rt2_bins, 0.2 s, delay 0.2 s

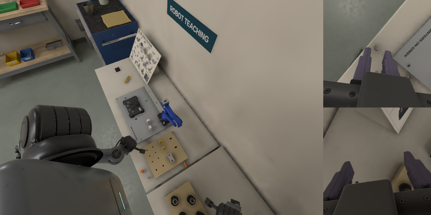R 395 -228 974, 33 -38 -86, -77 -64 0, 94. L 88 318 824, -13 22 -97, 86 51 0, 24. Base. Head 61 61. Camera 191 57 1692, 23 42 -88, 88 -48 0

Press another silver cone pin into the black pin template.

0 128 128 128 128 128 128 0 125 134 108 128 128 128 191 128 128 128 128 128
